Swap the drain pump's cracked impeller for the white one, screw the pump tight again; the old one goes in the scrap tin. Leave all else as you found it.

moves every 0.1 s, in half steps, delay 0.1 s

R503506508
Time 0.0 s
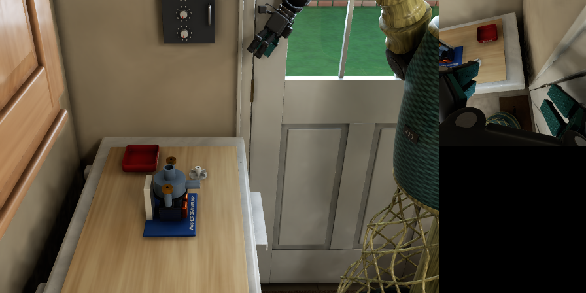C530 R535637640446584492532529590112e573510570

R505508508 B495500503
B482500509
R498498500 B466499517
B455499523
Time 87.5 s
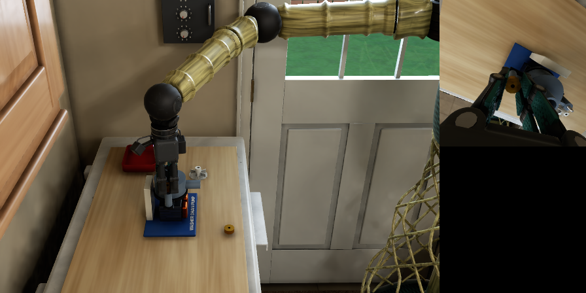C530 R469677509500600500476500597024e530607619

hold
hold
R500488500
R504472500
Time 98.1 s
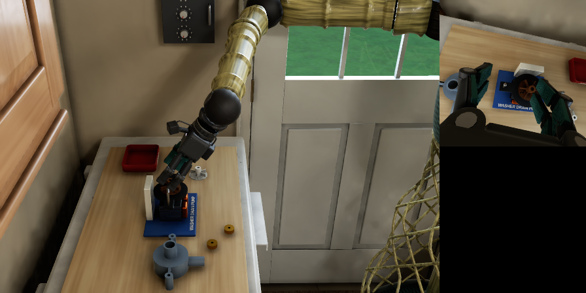C530 R472670514444583505510501599080e533600634

R498500548e492486476
R498502534e488486466
R498502516e484490454
hold
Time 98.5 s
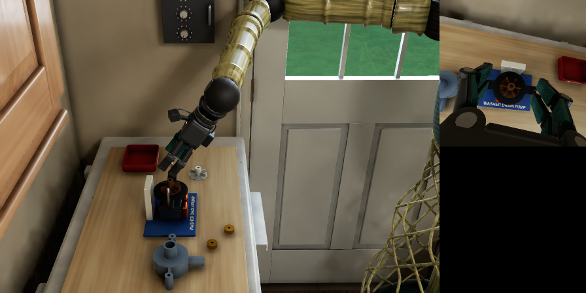C530 R472669525444583505510501599080e536599644

hold
hold
hold
hold
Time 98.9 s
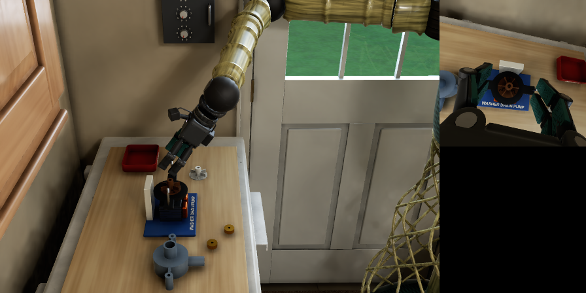C530 R472669525444583506511500599080e537599644

Re476474434
Re474450432
hold
hold
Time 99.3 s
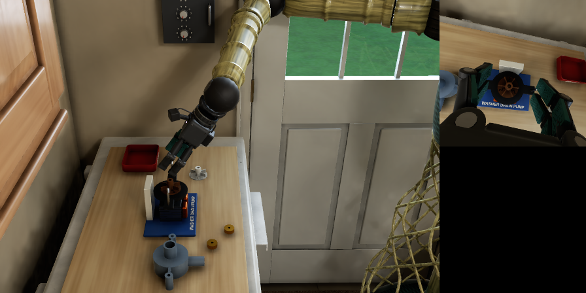C530 R472669525444583506511500599080e536595643

hold
Re477376404
Re477352392
R496496502e483360394
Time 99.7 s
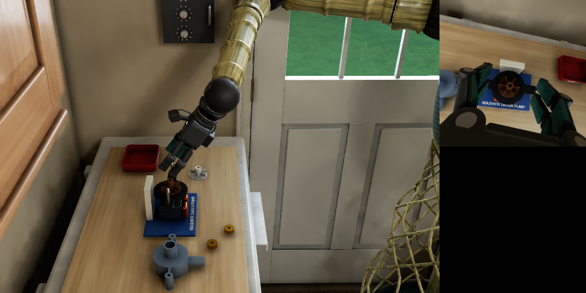C530 R472669525444583505510501599080e535589642

Re489402406
Re491420406
R496504504e493422400
Re495424396
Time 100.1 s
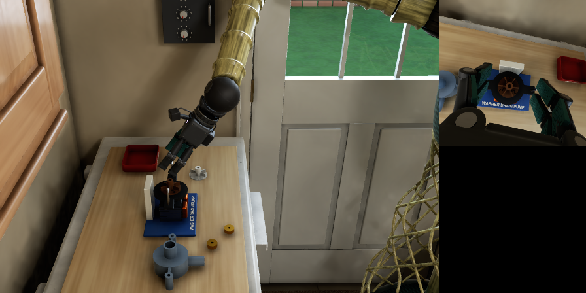C530 R472669526444583506511500599080e535568633

Re499422394
Re503420390
Re505424386
Re509424384
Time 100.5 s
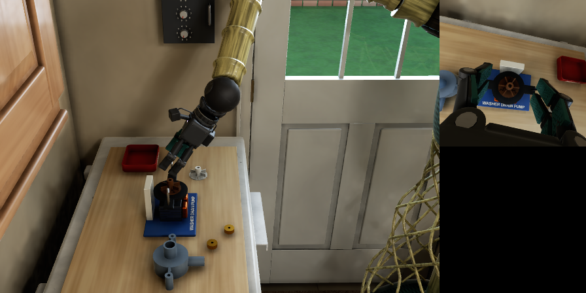C530 R472669525444583506511500599080e537555624

R496502500e513426380
Re513440388
hold
hold
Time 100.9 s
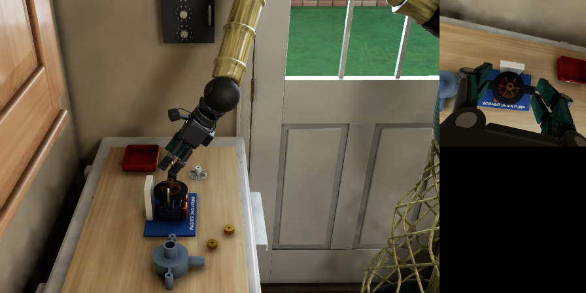C530 R472669525444583506511500599080e539543613

hold
hold
hold
R494516502500500500460
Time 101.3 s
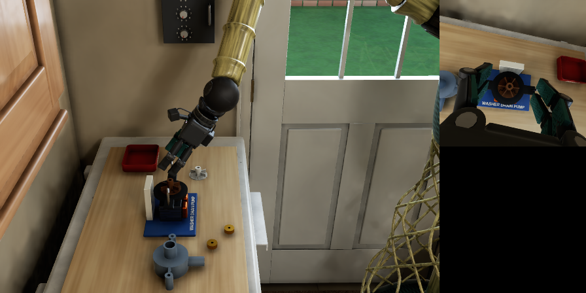C530 R472669525445583506511500599080e539542612

R486534506500500500460
R482548508500498500460
R482550506500498500467
R486542504500500500500e488518432
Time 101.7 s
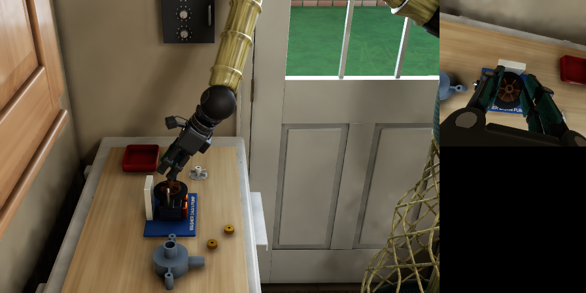C530 R469676526445583506510500599033e538546610

R490530502
R494520502
R494512502
R496506502
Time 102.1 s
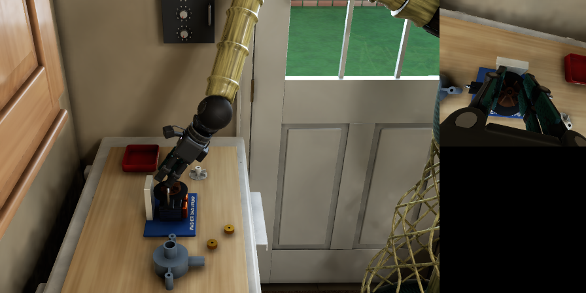C530 R468682526445583506511500599034e536551609

hold
R498502502500500500475
hold
hold
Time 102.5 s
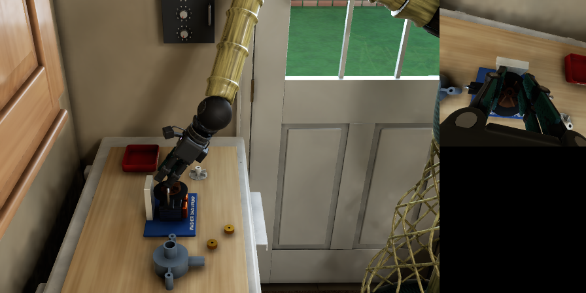C530 R468682527445583506511500599026e535551608

hold
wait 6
R496502502
hold
hold
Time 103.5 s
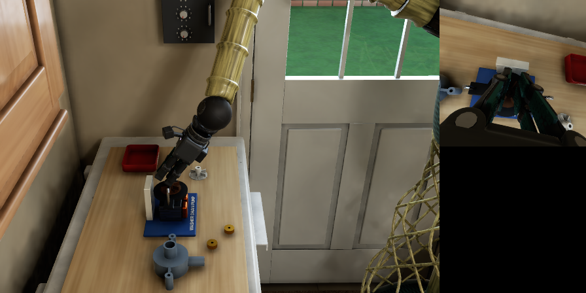C530 R467682526445583506510500599017e535551608

hold
R498486502
R498466504
R496444508e516452464
R490434520e518450476
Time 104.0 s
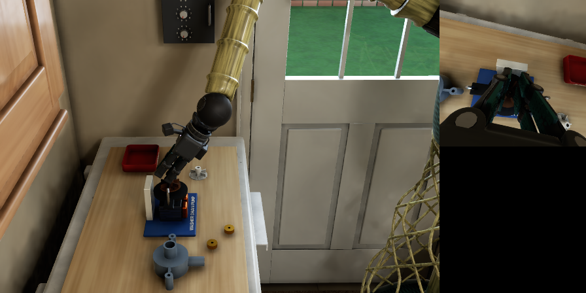C530 R467678527445583506510500599017e537548609

R476440550e520450494
R463456580500498500500e518460510
R455482598e514474518
R451502604500496500500e510486516
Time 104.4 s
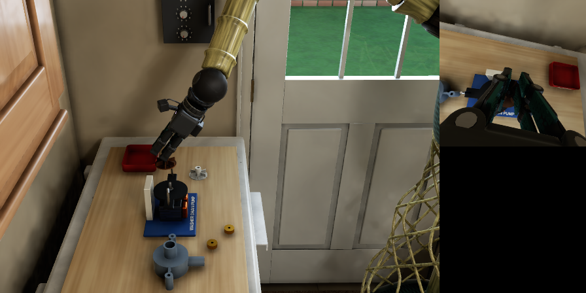C530 R463665536445583506510500600017e541542620

R449518604e506496512
R451526600500498500500e502500508
R453534600500496500500e500504506
R455542598e498506504
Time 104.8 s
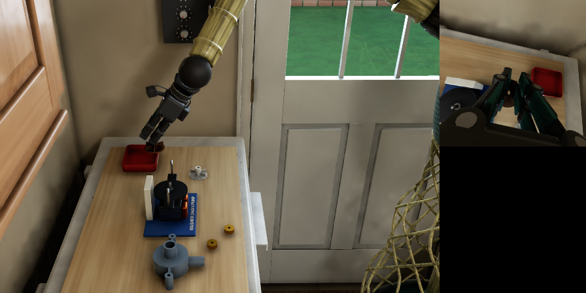C530 R453667558445583505508500600017e543545635

R455548596500496500500e496510500
R455552594e496510498
R457560592500498500500e492516494
R459564584e490518490
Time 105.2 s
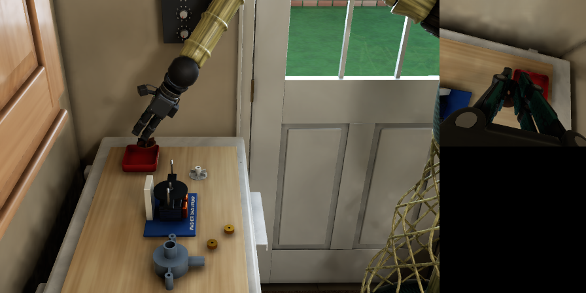C530 R444677578444583503505500600017e543554644

R465574574500498500500e486524484
R472580562e484524478
R482580536e482522470
R492572512e482516464
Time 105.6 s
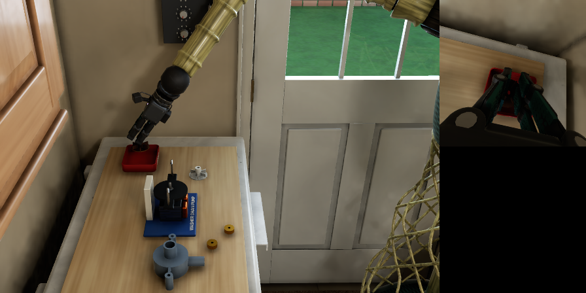C530 R437691595444583502504500600017e541565647

R498556498e486506466
R498538498
R500522500
R498510500
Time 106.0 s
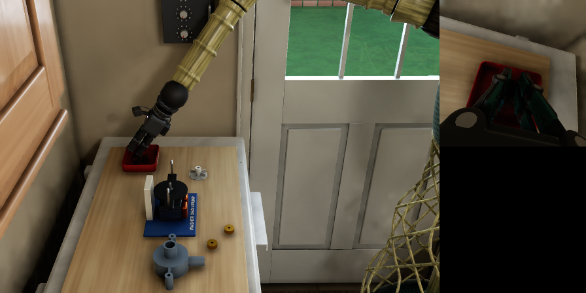C530 R436703596444583503504499600017e538573645

hold
hold
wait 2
R498506498
hold
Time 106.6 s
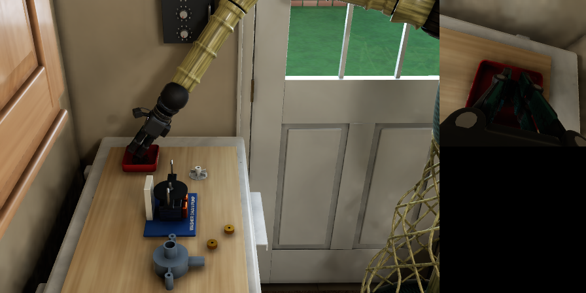C530 R436703596444583503504499600017e538573644

hold
hold
R496506500498500498517
hold
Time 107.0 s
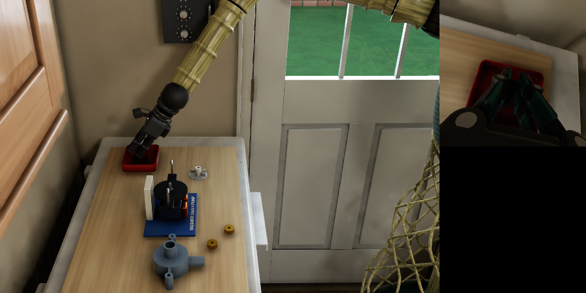C530 R436703596444583502504500600017e538573644

hold
hold
R498494500
R498478500
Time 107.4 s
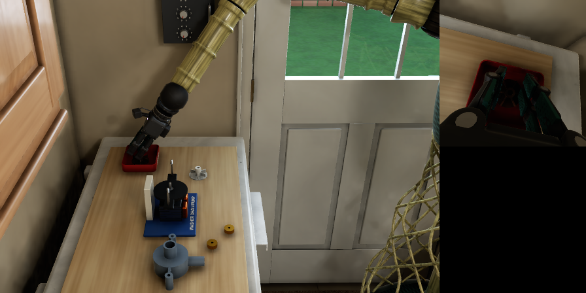C530 R436703596444583502504500600034e538573644

R508466496500504500540
R526460490500510498540
R546466484500520498540e510438490
R560478476500530498533e506446482
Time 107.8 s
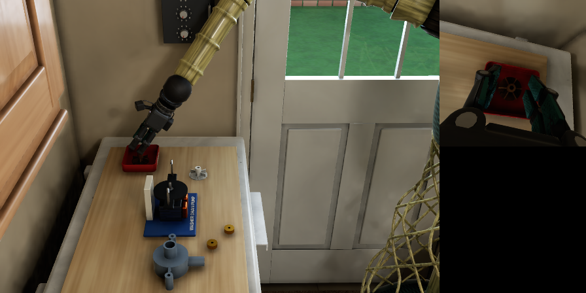C530 R440695594444583505509500600065e540567646

R568490472500536496500e500448466
R570496471498538496500e494450452
R572500471498540496500e490456444
R574500471500540496500e486464438
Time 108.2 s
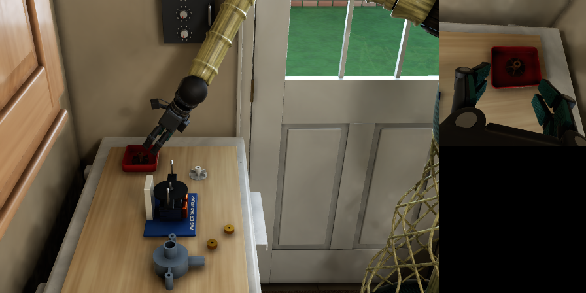C530 R456692589449584518534500594085e542562647

R574504471500536496500
R574506471498530498500
R574508471498522498500
R572506470500512498500e488468440
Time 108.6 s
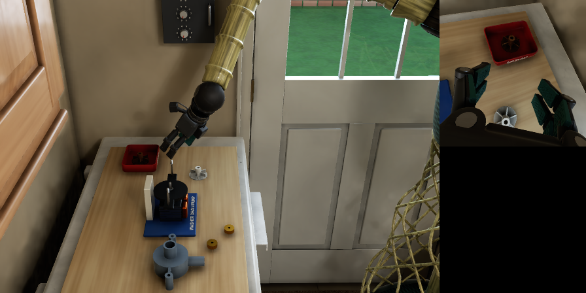C530 R472692582456585529556501583085e541559644

R568506472e488474442
R560508476e488474442
R546508480e488474442
R532506486
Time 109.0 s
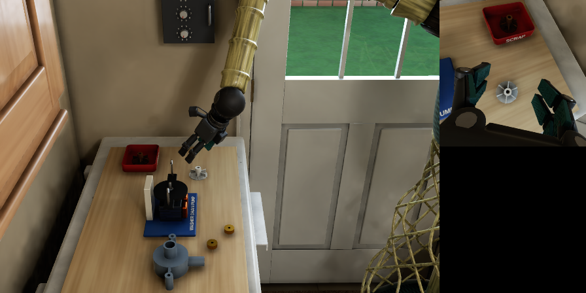C530 R486692577457585531559500581085e541558642

R518504492
R506504496
hold
hold
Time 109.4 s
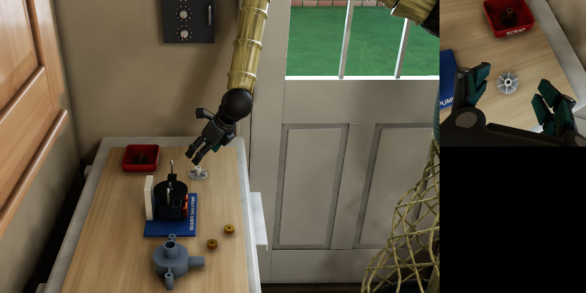C530 R490693575457585531559500581085e541557641

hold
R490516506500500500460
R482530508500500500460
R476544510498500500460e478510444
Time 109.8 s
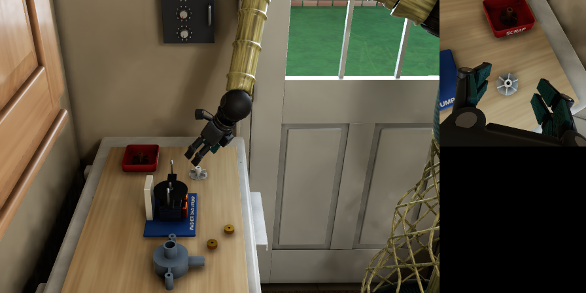C530 R489694576457585531559500581074e540557641

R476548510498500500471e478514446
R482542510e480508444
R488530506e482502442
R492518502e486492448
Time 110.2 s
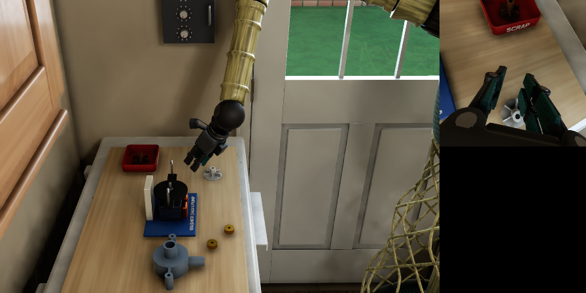C530 R485703577457585531559500581034e538564639

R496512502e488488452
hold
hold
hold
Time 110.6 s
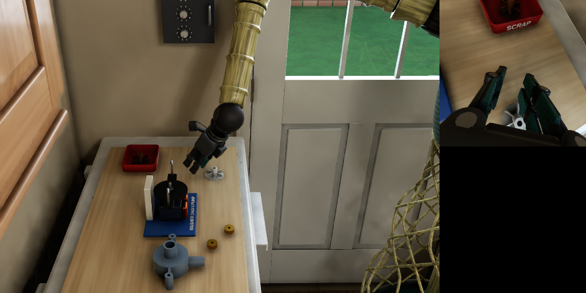C530 R485705578457585531559500581034e537565638

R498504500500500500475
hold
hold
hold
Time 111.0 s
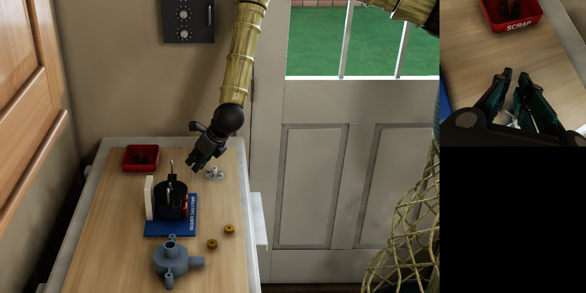C530 R485705578457585531559500581007e537565638

hold
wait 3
R510490498500498498540
R526474496500494498540
R544458492498488500540e508444478
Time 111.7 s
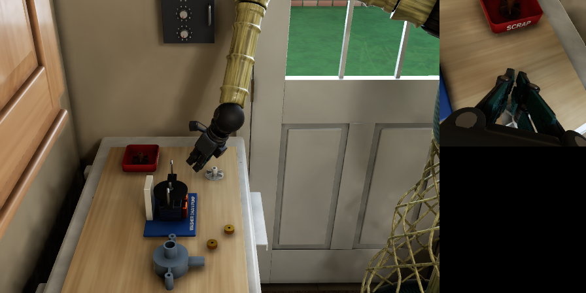C530 R486704577457585531558500581008e538565638

R554452492498484500540e512440484
R558456492500482500537e510442478
R552468492500484498500e506446472
R538490494500488498500e496462458
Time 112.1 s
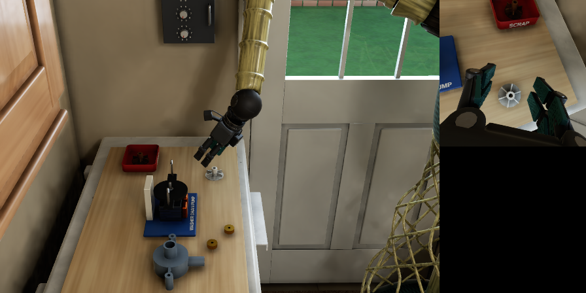C530 R497694576454585525549500587080e542556645

R522508496500492498500e486478446
R508512500
hold
hold
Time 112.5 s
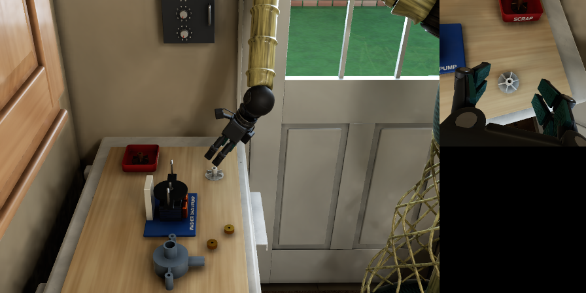C530 R503693574453586522543500590085e544555647

hold
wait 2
R496502502
R496502502
hold
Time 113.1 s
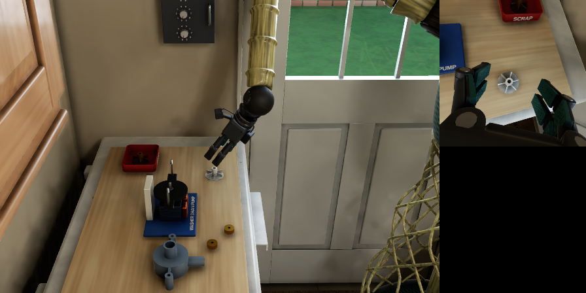C530 R503693575454586522543500590085e544555647

hold
R488516504500500500460
R478530508500500500460
R474542510500500500460
R474546510500500500474e472512438
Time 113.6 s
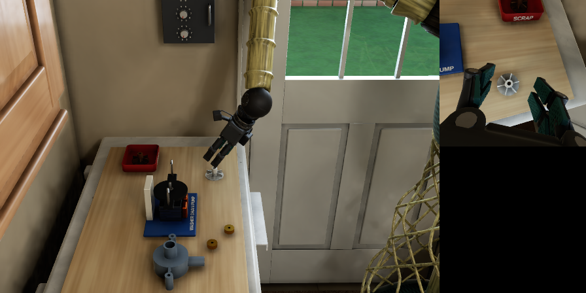C530 R502695575454586522543500590060e543557646

R480540506
R486532504
R492522504
R494512502
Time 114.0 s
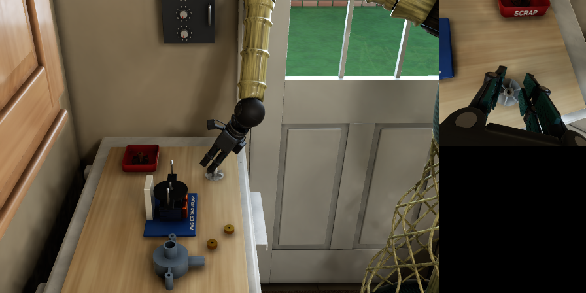C530 R498703577454586523543499590034e540562644

hold
hold
R498504502498500500475
hold
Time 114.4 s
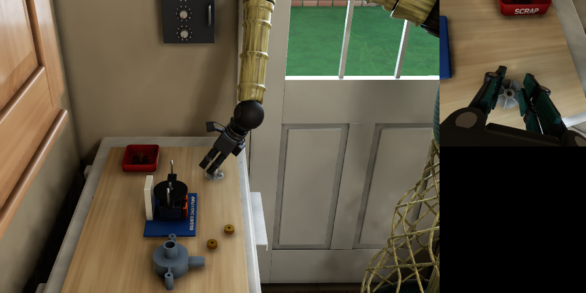C530 R497705577454586523543499590034e540563644

hold
hold
hold
hold
R498484500
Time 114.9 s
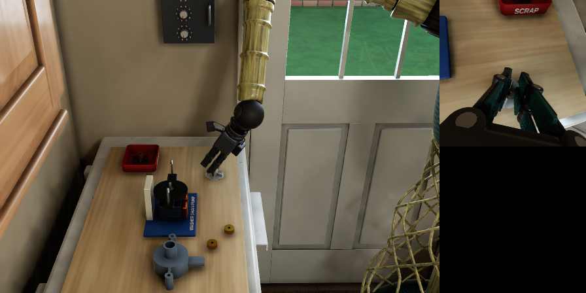C530 R497705577453586522543500590016e540563644

R496462498e498454458
R488442488500496500500e502440458
R482432476500494500500e500434444
R470426458500492500500e498428430
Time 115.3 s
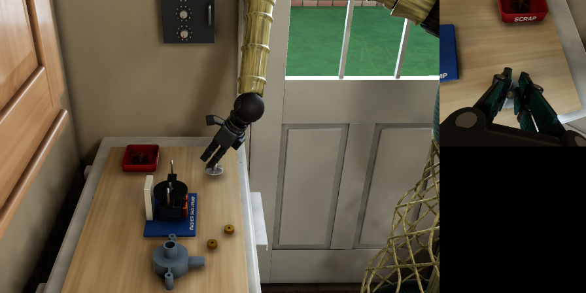C530 R497697576453586521542500591016e542558646

R462426444500490500500e497428418
R456428432500486500500e493434406
R453434426500484500500e491440402
R449440424500484500500e489448394
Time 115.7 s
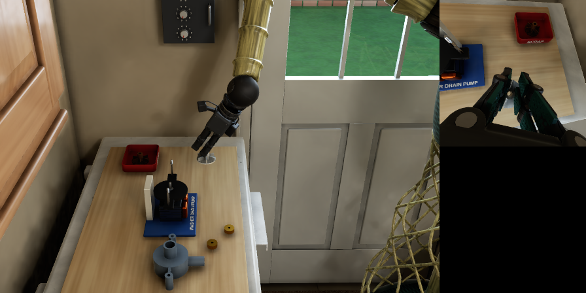C530 R490681564451586518534500594016e544548642

R447448420500484500500e487456392
R445456416498484500500e487460386
R445464414498482500500e485472382
R445478416500484502500e481486380
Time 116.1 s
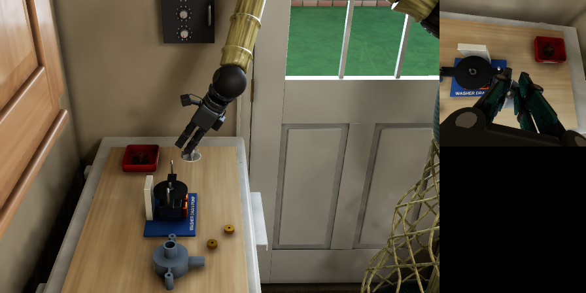C530 R479669547450586512523500597016e543542631

R447494418500486502500e479496378
R458522436498488500500e477510384
R470540458498492500500e481514398
R484544482e485516416
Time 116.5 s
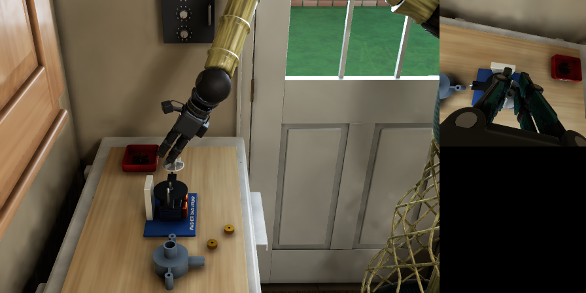C530 R468667529449586507513500599016e539545618

R492534496500498502500
R498520502
hold
hold
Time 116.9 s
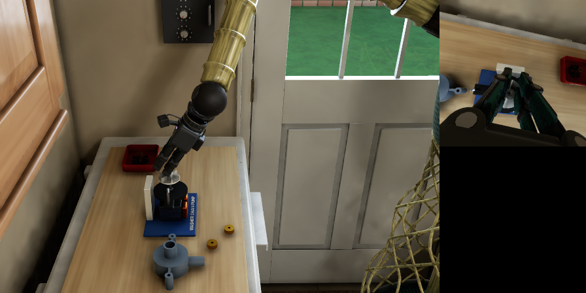C530 R466674527448585506511500599016e537549614

hold
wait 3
R498502504
hold
hold
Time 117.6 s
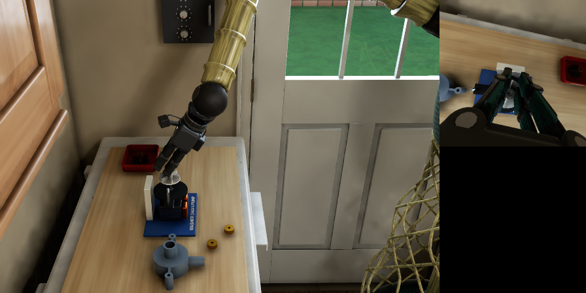C530 R467674527448585506511500599016e537549614

hold
R498508500
R498514500
R498516502
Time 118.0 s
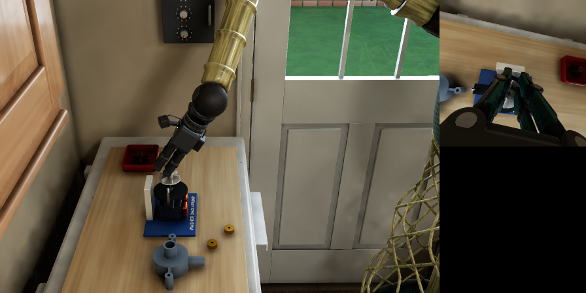C530 R467675527448585506511500599016e537549614

R498516502
R498516502
R498514502
R498510502
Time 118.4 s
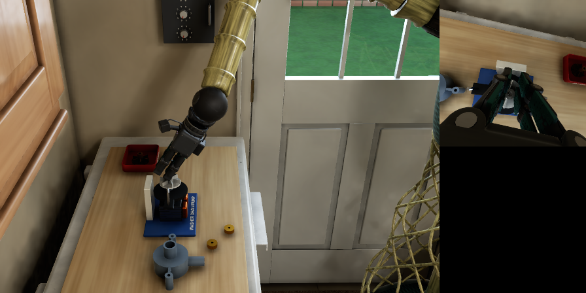C530 R467678527448585505511500599016e536551613

hold
hold
hold
R496506502
R496512502
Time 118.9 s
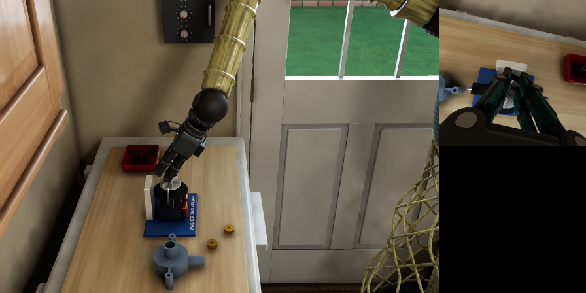C530 R467678527448585506511500599016e536551612

R498516502e496496446
R498516502
R498516504
R498514502
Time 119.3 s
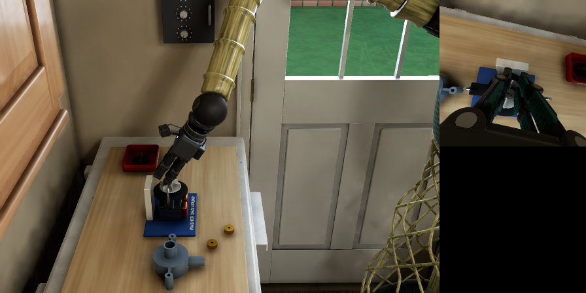C530 R467681527448585506511500599016e535553612

R498510502
hold
hold
R498504504500500498518
hold
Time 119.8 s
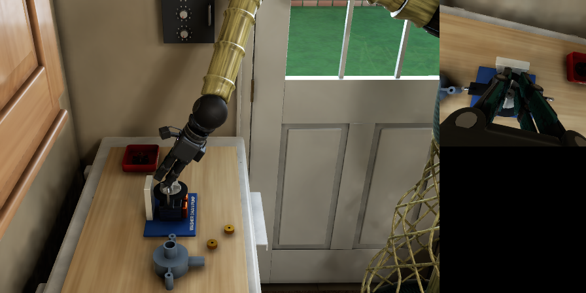C530 R467682527448585506511500599016e535554612

hold
hold
R498492500
R498476500
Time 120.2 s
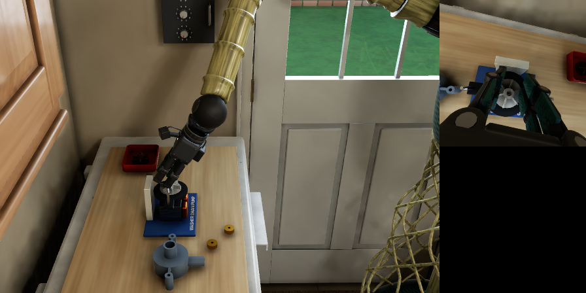C530 R467682527449586506511500599034e535554612

R498458496500500500540e508464454
R500446490500500502540
R504452466498500502540
R510474432500500502540e503474390
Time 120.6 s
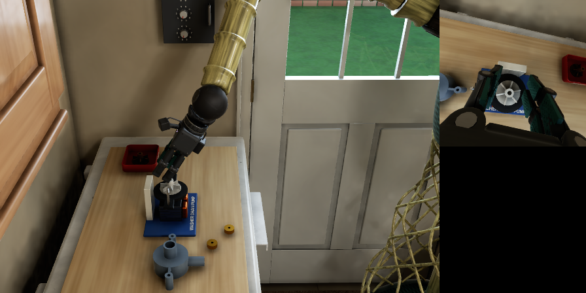C530 R467674526448585506511500599060e537549613

R513498406500500502533e497494364
R515516400e497504354
R515526404e497516352
R517532408500500502500e501524352
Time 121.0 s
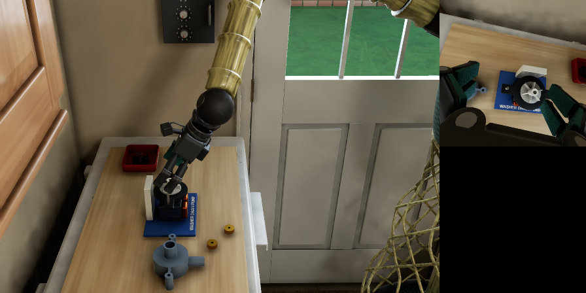C530 R470672507447585505511500599112e536549600

R515534408e505530354
R513534410500498502500e509534358
R510532424e513532368
R510526438500500504500e515532378
